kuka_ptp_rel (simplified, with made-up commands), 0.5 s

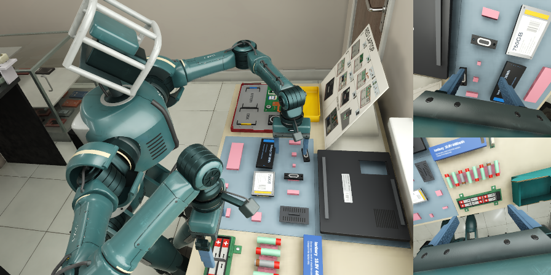R joints 114 71 -81 114 -68 115 -131, 351 -325 254, -1 0 -100, 0 -100 0, 110. L joints 91 32 -92 92 90 -89 -30, 491 130 67, 0 0 -100, -100 0 0, 76. Torso joints 268. Base. Camera 507 -690 866, -26 71 -66, 97 21 -15

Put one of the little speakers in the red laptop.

R: PTP_REL {A1 0.07, A2 -0.08, A3 0.03, A4 -0.03, A5 0.06, A6 0.07, A7 0.08}
L: PTP_REL {A1 -1.89, A2 -10.92, A3 -1.07, A4 -8.26, A5 -1.28, A6 1.95, A7 2.73}
